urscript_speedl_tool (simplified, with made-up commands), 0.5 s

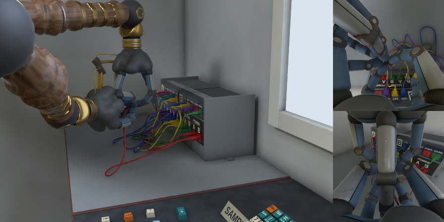R -120 237 1054, 48 17 86, 56 70 -45, 8, tips 0 -15 179, 13 0 180, 0 13 179, -12 0 179. L -107 239 1082, 0 100 0, -87 0 49, 7, tips 0 13 163, 116 0 177, -1 -13 163, -115 0 177. Base. Camera 1209, -1 23 97, 100 3 0

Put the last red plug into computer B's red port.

right: speedl(in_tool([0.002, -0.004, -0.001, 0.00, 0.00, 0.00]), a=5)
right: rq_move(255)
right: set_thumb([0.000, 0.008, -0.004])
right: set_index([-0.016, 0.001, -0.009])
right: set_middle([0.000, -0.015, -0.008])
right: set_ring([0.012, 0.000, -0.007])
left: speedl(in_tool([-0.016, 0.001, -0.029, 0.00, 0.00, 0.00]), a=5)
left: rq_move(228)
left: set_thumb([0.000, 0.012, 0.000])
left: set_index([0.036, 0.000, -0.021])
left: set_middle([0.001, -0.014, 0.000])
left: set_ring([-0.041, 0.000, -0.023])
set_base([0.000, 0.000, 0.000])
